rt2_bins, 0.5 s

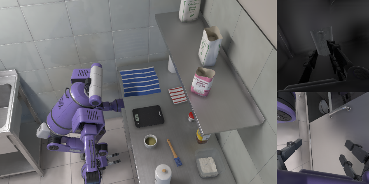R 243 -255 530, 73 35 -58, 68 -29 67, 128. L 739 203 535, 98 -18 -7, -18 -98 0, 40. Camera 286 -1210 2506, 11 63 -77, 98 -19 -1

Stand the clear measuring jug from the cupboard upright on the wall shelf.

0 128 128 128 128 128 128 0 162 122 126 128 128 128 176
